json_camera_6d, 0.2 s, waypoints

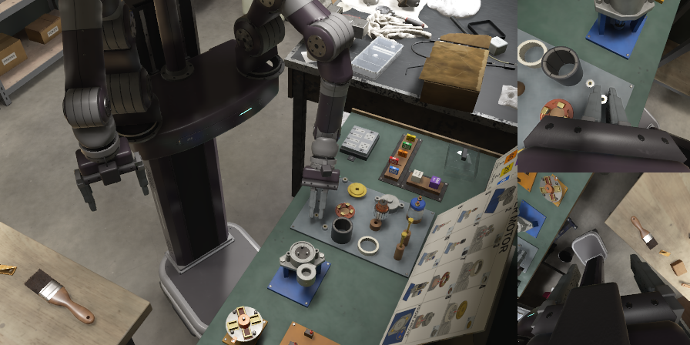R -279 44 1021, 3 68 73, -93 29 -23, 94. L 156 109 1381, -10 98 17, -97 -14 18, 14. Base. Camera 1119, -4 -68 -73
{"right": {"position": [-0.279, 0.044, 1.021], "rotation": [0.370, 0.671, -0.643, -0.929, 0.291, -0.231], "gripper": 0.094}, "left": {"position": [0.156, 0.109, 1.381], "rotation": [-0.199, 0.147, -0.969, -0.974, -0.135, 0.180], "gripper": 0.014}, "base": [0.000, 0.000, 0.000]}

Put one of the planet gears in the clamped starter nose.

{"right": {"position": [-0.280, 0.044, 1.021], "rotation": [0.382, 0.665, -0.642, -0.923, 0.300, -0.239], "gripper": 0.094}, "left": {"position": [0.134, 0.118, 1.302], "rotation": [-0.121, 0.149, -0.981, -0.992, -0.065, 0.112], "gripper": 0.011}, "base": [0.000, 0.000, 0.000]}
